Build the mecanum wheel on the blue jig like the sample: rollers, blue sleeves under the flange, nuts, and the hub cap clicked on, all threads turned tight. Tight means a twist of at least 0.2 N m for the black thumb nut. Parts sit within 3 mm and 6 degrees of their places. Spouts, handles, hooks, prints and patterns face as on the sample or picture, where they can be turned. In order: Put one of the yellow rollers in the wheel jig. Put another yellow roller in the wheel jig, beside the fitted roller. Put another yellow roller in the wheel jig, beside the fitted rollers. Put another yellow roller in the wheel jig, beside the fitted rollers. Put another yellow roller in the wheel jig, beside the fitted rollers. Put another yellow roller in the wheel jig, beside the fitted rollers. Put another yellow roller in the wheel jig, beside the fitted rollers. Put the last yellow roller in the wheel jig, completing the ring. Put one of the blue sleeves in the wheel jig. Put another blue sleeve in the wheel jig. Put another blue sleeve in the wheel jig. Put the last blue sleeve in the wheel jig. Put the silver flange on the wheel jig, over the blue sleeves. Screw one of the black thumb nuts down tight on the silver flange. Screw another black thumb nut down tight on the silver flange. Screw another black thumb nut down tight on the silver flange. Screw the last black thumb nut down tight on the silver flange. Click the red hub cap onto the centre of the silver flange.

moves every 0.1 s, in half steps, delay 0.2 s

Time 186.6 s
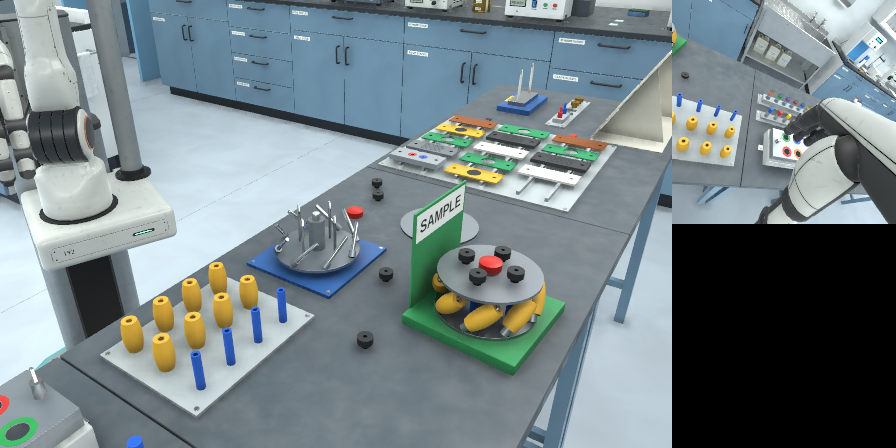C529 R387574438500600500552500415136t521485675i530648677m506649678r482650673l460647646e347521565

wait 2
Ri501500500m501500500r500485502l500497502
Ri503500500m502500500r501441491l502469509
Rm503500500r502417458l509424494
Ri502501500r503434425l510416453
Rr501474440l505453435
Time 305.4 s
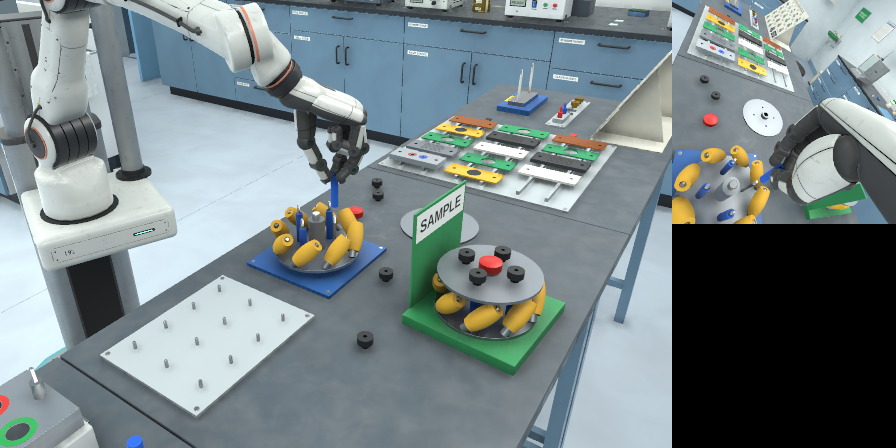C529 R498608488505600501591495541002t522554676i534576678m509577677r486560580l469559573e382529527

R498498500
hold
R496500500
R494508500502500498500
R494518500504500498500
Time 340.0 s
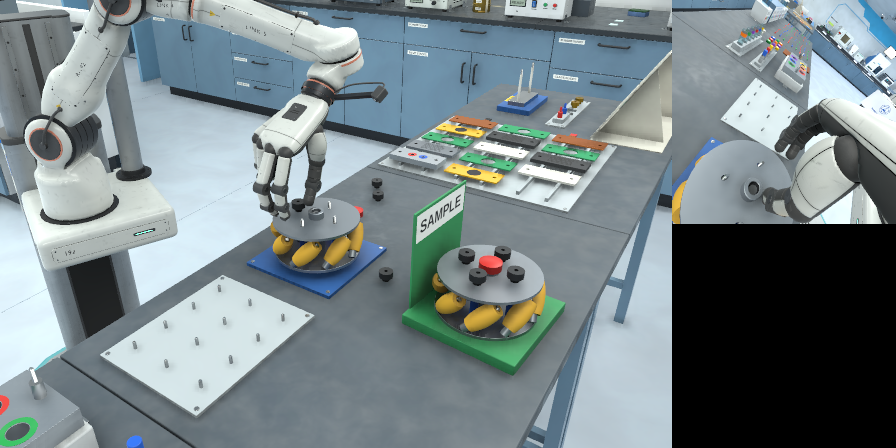C529 R479623489493599493437490423056t522527677i534604678m509604678r486557594l469556585e402537541

R467506518500496500500
R474504530
R480504533500496500500t496495501
R492502533t495491501
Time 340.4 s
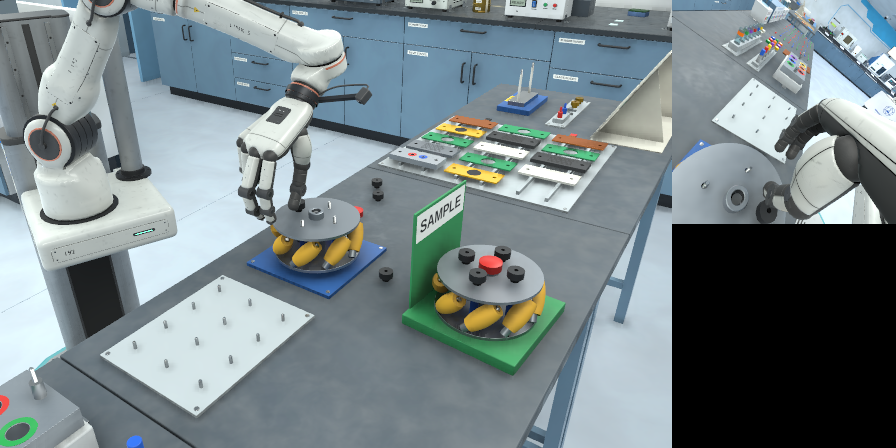C529 R472624489494599492438490422049t524534676i534604678m509605678r486557594l469556585e396533541

R502500532500496502500t494487502
R516500527t497485502
R525500516500496500500t501486502
R528500502t503490501
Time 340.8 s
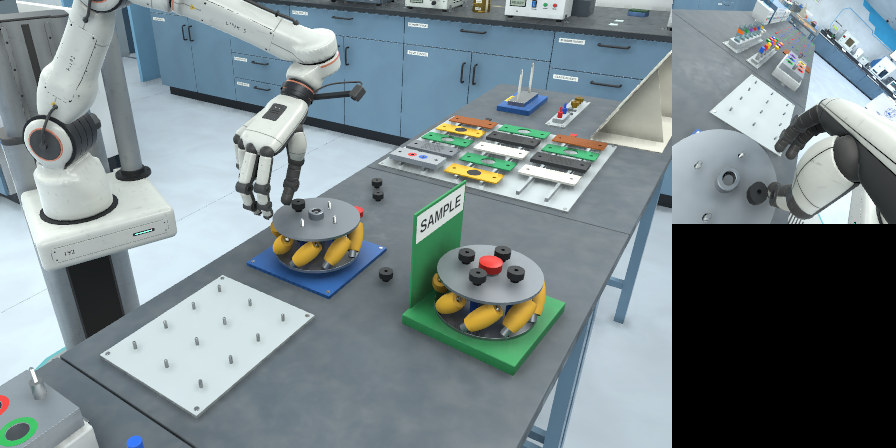C529 R471624495494599492440489420050t518533676i534604678m509604678r486557594l469556585e393531543

R530498492500498500500t505495500
R525498482500498500500t505500500
R518494477t504503500
R510488471500496498500t503505500
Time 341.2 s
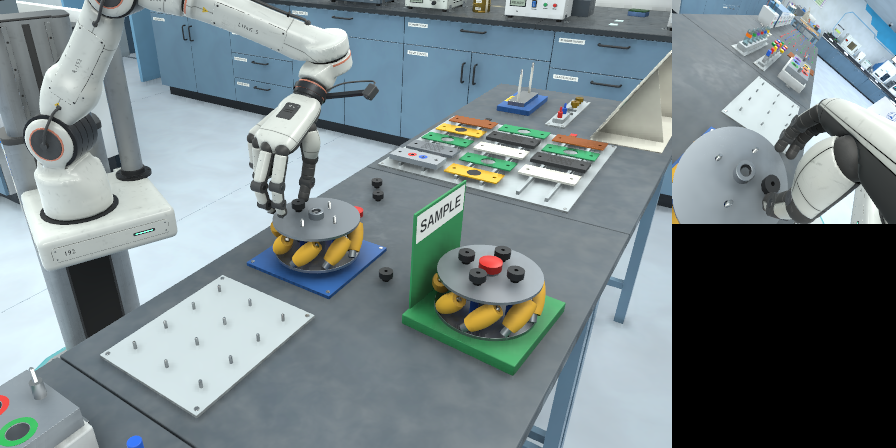C529 R478624495493599491442489419063t519520677i534604678m509604678r486557594l469556585e398534543

R502486468t502507499
R484494471500496500500t501507499
R468504478t499504500
R462508499500498498500
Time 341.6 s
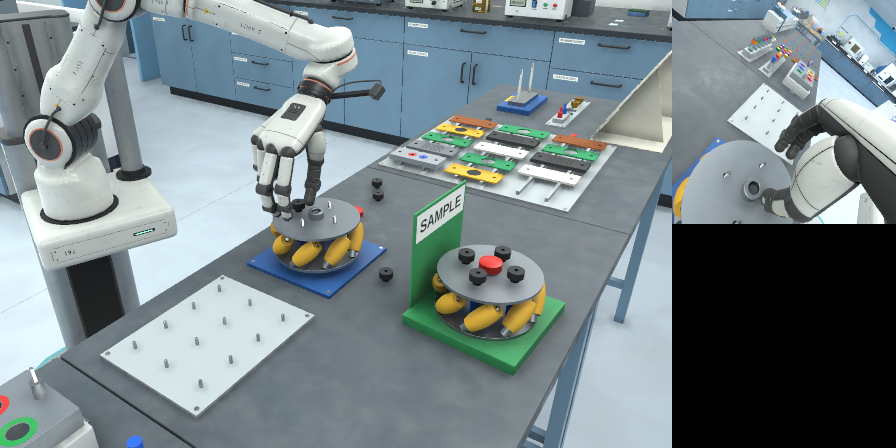C529 R480623489494599491444489418057t523525677i534604678m509604678r486557594l469556585e399535541

R465508518500496498500t497501500
R470506530
R480504533t495496500
R494502534500496502500t494492501
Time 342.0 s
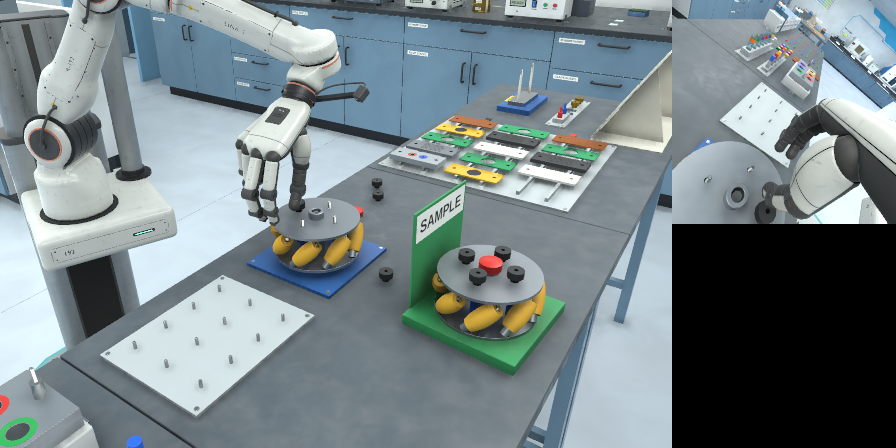C529 R473624489495600492446490417049t525534676i534604678m509605678r486557594l469556585e393532541

R504500534t494487501
R516500527500496500500t498486502
R525500518500496500500t501487501
R528500504t504491501
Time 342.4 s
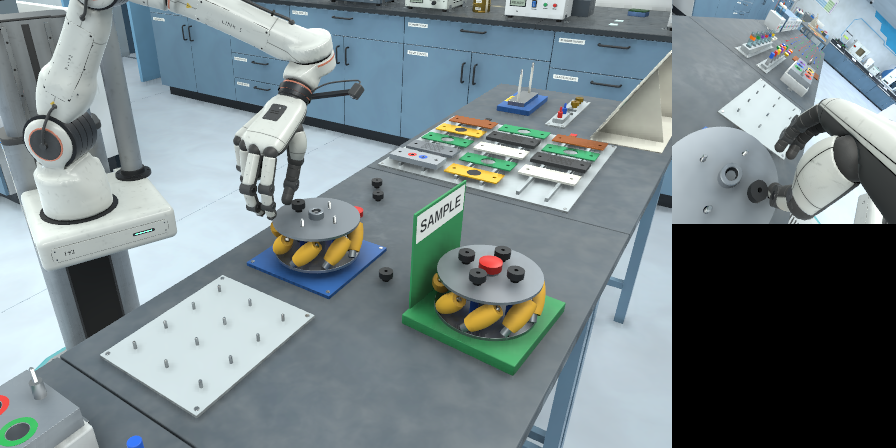C529 R472624495494599491447490416051t517532676i534604678m509605678r486557594l469556585e391530544

R528500494500498500500t505496500
R518498493t504500500
Rt503503500
Rt502504500
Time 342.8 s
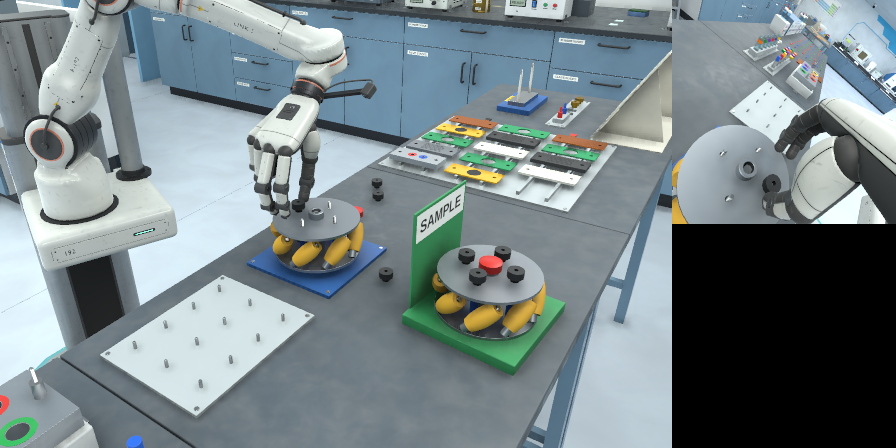C529 R478625495494599491449489415062t520521677i534604678m509605678r486557594l469556585e396533544

R496498500t501506500
R498498498t500507500
R505496488t500507500
R512494477t500508499
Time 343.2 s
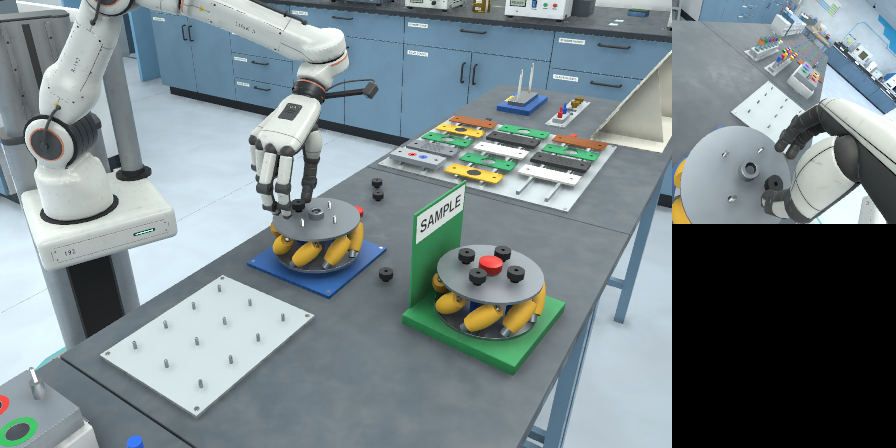C529 R479625495494599491449489415060t522523677i534604678m509605678r486557594l469556585e396533544

R508488469t501509499
R498486464t501510499
R480494467t500508499
R466504478t500501500
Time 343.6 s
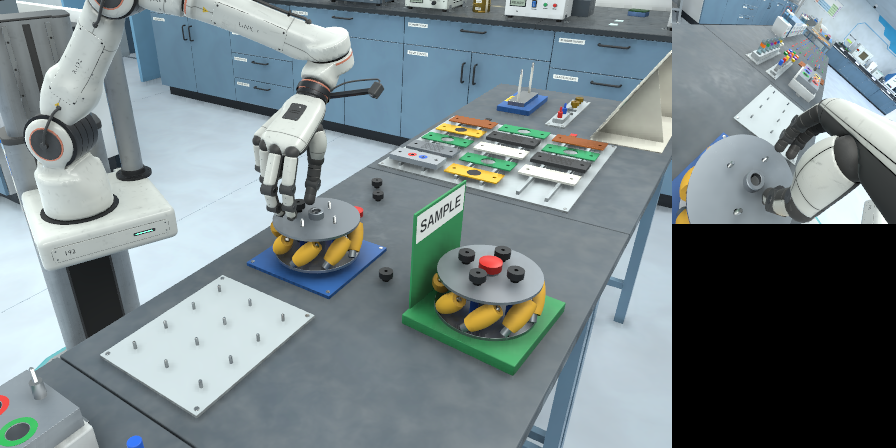C529 R481623491494599491449489415055t522528677i534604678m509605678r486557594l469556585e398534542

R462508497t499497501
R463508517
R472504528t500497500
R480502531t498495500
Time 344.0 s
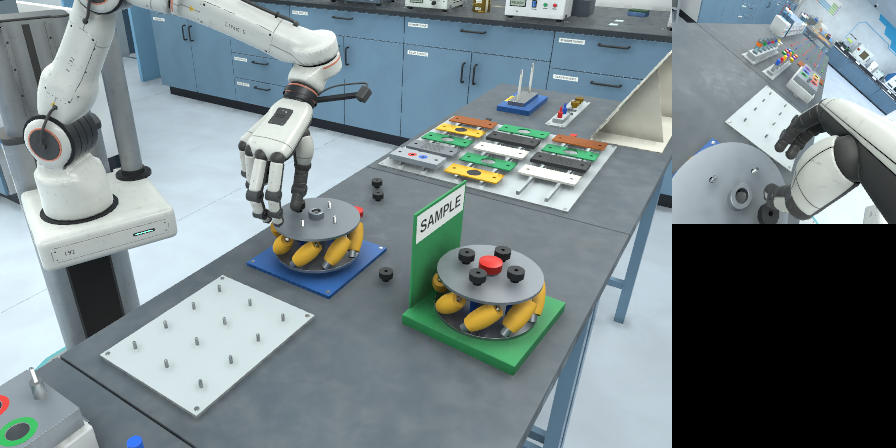C529 R474624487495599491449490415051t522532677i534604678m509605678r486557594l469556585e394532541

R492500533t497491501
R504498534t497488501
R518498529t499487501
R527500518t502487501
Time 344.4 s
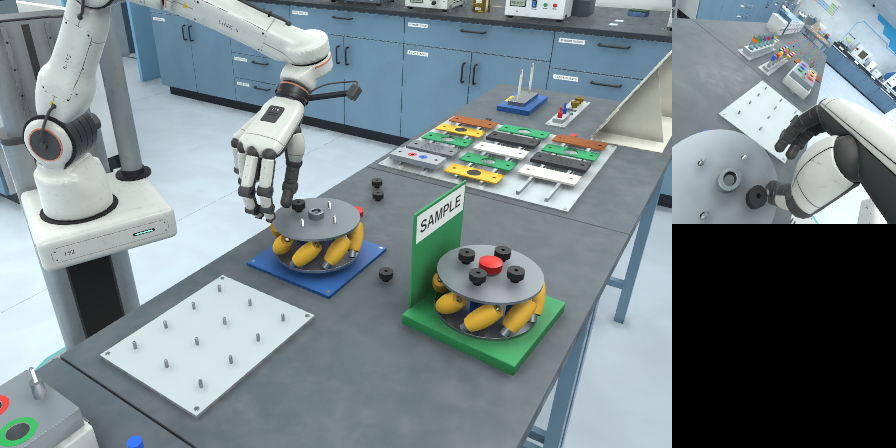C529 R471624493495599491449489415047t520536676i534604678m509605678r486557594l469556585e390530543

R530500504t504491501
R530500492
R525498482t503500500
R518494475t502504500
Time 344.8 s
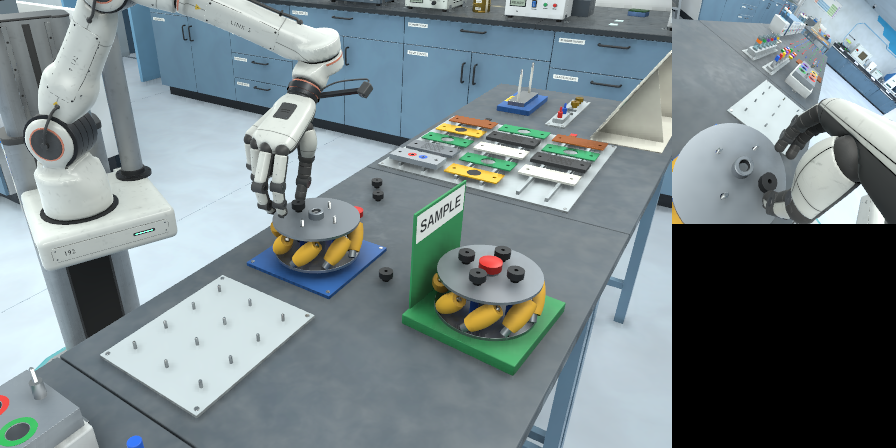C529 R477625496494599491449489415061t520521677i534604678m509605678r486557594l469556585e394532544

R508486469t500506500
R498484466t500507500
R480494469t499506500
R467504480t499503500
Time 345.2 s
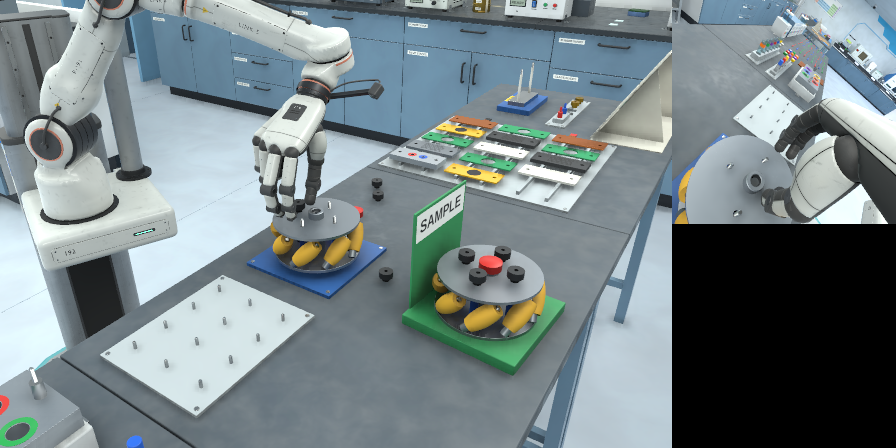C529 R481623490494599491449489415058t522525677i534604678m509605678r486557594l469556585e398535542

R462508499
R463508517
R470506528t498498500
R480502533t497495500
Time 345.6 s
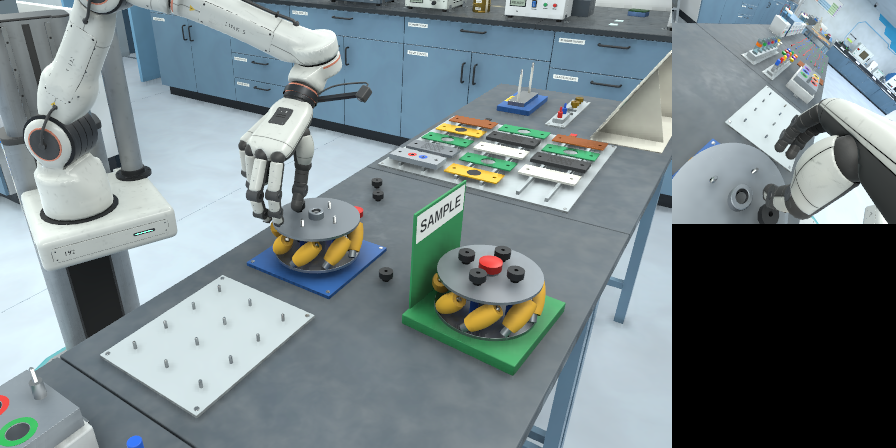C529 R474624487495599491449490415052t523531677i534604678m509605678r486557594l469556585e394532541

R492500535t497492500
R504500536t496489501
R516498531t496485501
R526498524t497481502
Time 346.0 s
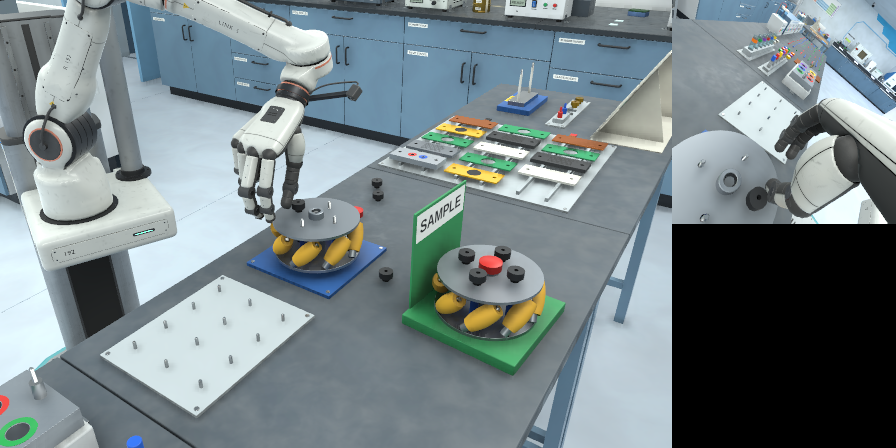C529 R471625493495599490449489415044t523539675i534604678m509605678r486557594l469556585e390530543

R532500506t502484501
R530502494t505490501
R516500493t504497501
Rt502506500
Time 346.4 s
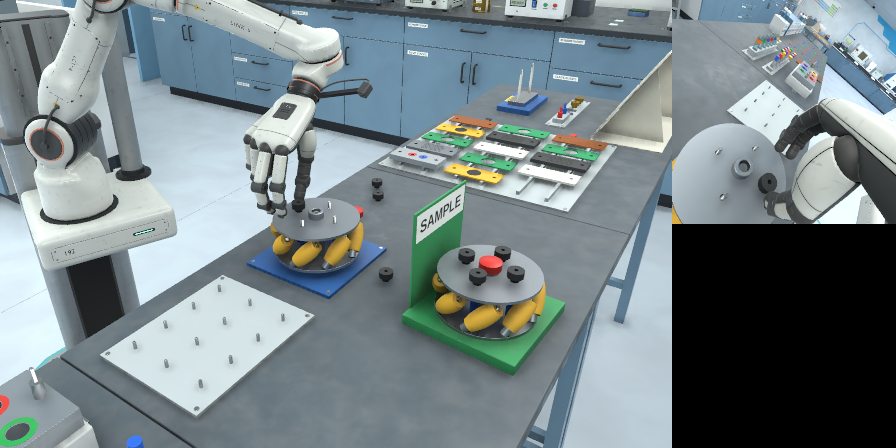C529 R477625496494599491449489415062t518521676i534604678m509605678r486557594l469556585e394532544

R498496500t501509500
hold
R500496498t500508500
R507494489t500509499
R512492477t501510499
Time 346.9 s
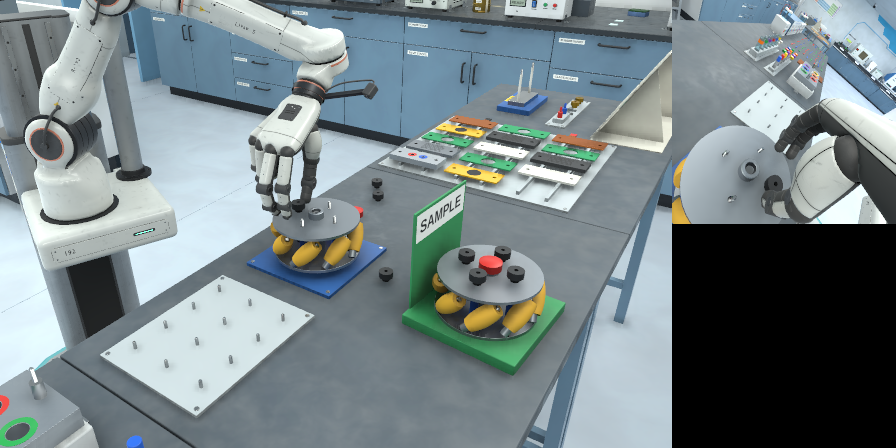C529 R478625495494599491449489415061t521522677i534604678m509605678r486557594l469556585e396533544

R508488467t502510499
R497486462t502511499
R480494467t501509499
R467504480t500499500
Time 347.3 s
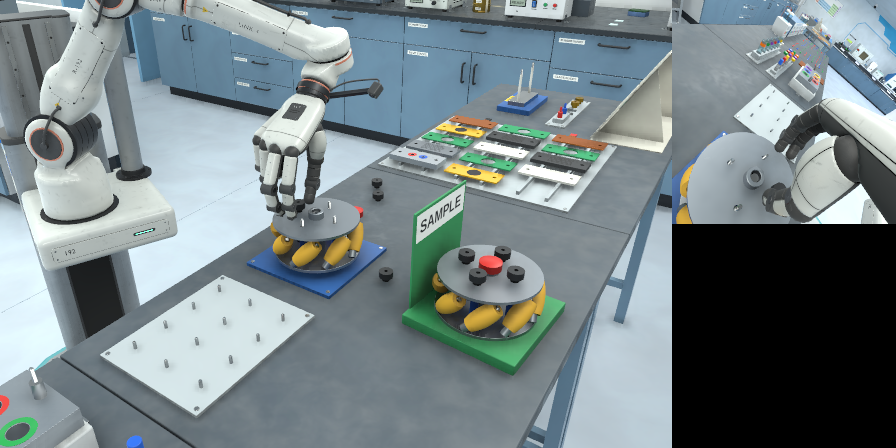C529 R481623492494599491449489415056t522526677i534604678m509605678r486557594l469556585e398534542

R460510499t499495500
R463508517
R472504526
R480502531t498495501
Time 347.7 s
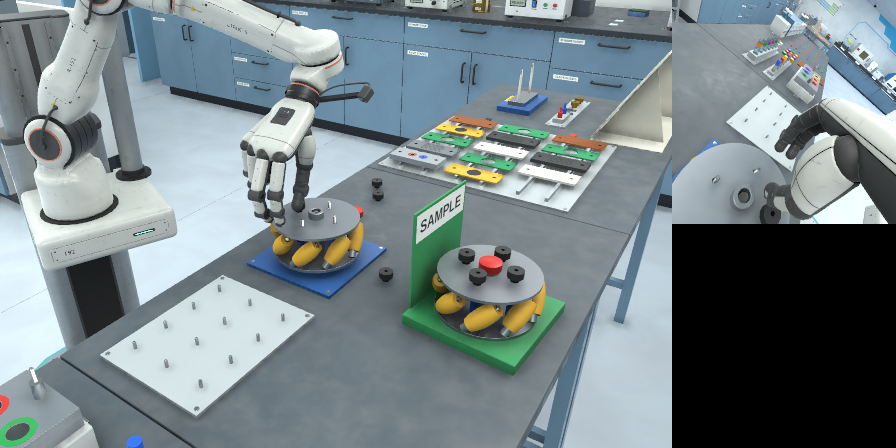C529 R475624487495599491449490415051t522532676i534604678m509605678r486557594l469556585e394532541

R492500535t497491502
R504498534t497488502
R518498527t499487502
R527500516t501489501
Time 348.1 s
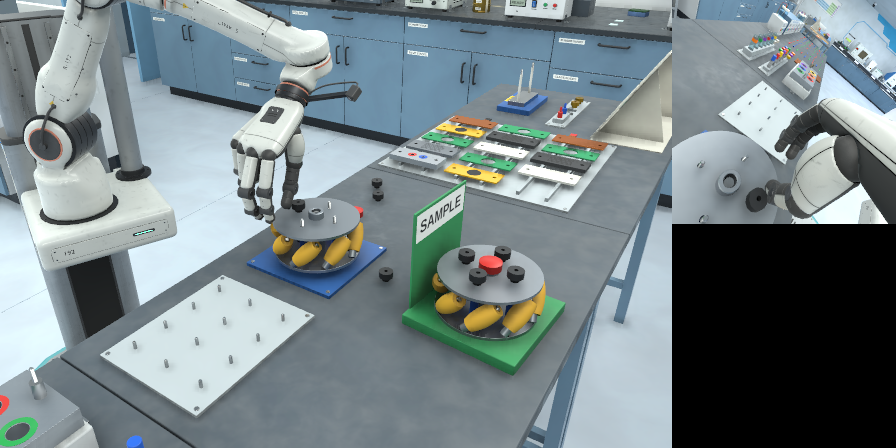C529 R471625492495599491449489415047t521536676i534604678m509605678r486557594l469556585e390530543

R530500504t503493500
R528500492t504498500
R515498491t504501500
R504498496t503503500
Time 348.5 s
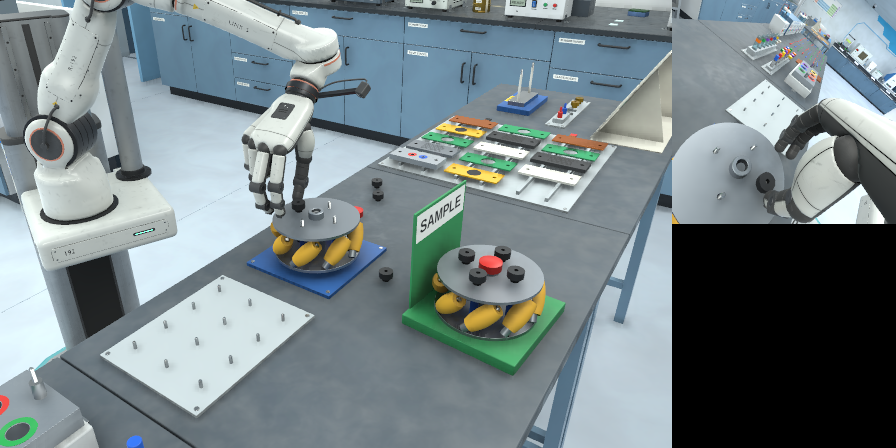C529 R476625496494599491449489415061t519522677i534604678m509605678r486557594l469556585e394532544

Rt502505500
Rt501506499
Rt501507499
Rt501508499
Rt501509499
Rt501509499
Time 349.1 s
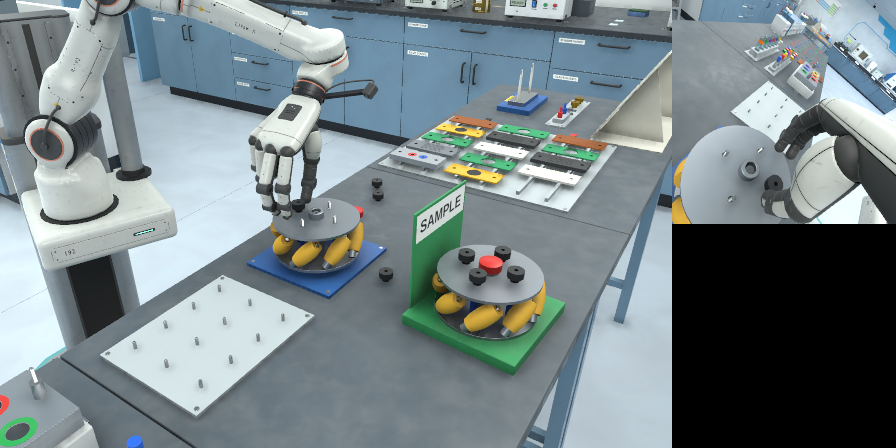C529 R478625495494599491449489415060t522523677i534604678m509605678r486557594l469556585e396533544

Rt501510499
Rt500511499
Rt500512499
hold
Rt500513499
Rt500513498
Rt500514498
hold
Rt500514498
Rt500515498
hold
Rt500516497
hold
Rt500517497
hold
Rt500517497
Rt499518497
R496496496500496500500t499506500i500493500m500494500
R496496498502490500500t500503500i500487500m500488500
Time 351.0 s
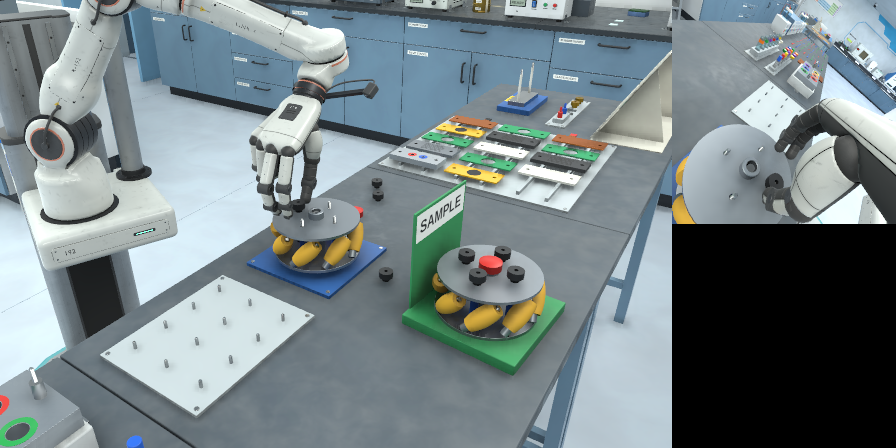C529 R479625496495599491449490415057t522526677i534604678m509605678r486557594l469556585e396533544

R496496502504484498500i499499500m500500499
R498496506506480498500t500509499i499502499m500503499r500500498l501500499
R501496510506478498500t499514498i499501499m500502499r500500496l501500496
R501498510506478498500t500517497i500496499m500495499r500500496
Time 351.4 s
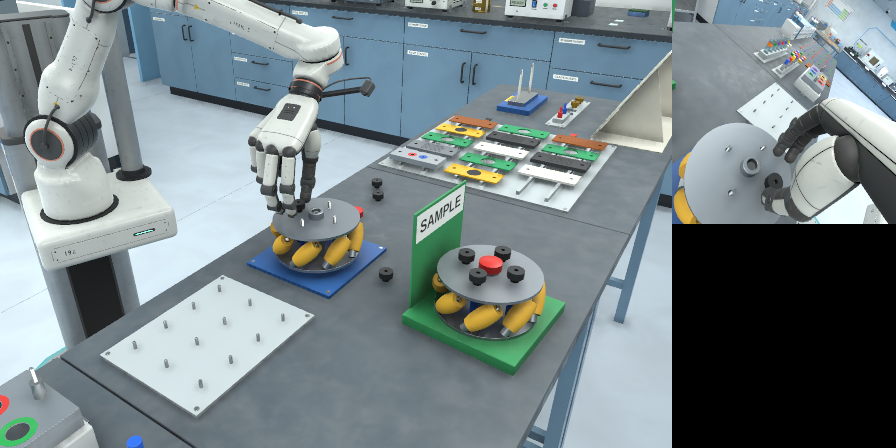C529 R479625496496600493456492410051t523526677i534597678m509599678r486557594l470556584e394532544

R501498510506476498500i500496499r500500496l501501496
R501500510508476495500t499514497i500494499m500494499r500500496l501501496
R501502508506480496500t499510498r500500496
R498506504504486498500t499503500i500498500m500499500r500501496l500501497
